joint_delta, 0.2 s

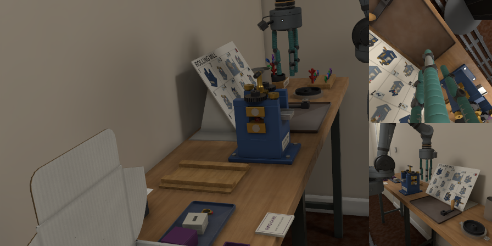R joints 53 -43 4 119 -18 67 62, 418 -172 192, 0 0 -100, -100 0 0, 48. Torso joints 743. Base. Camera 82 1393 511, 41 -87 -28, -91 -39 -12

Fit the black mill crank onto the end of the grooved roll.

R575487555479510455456500
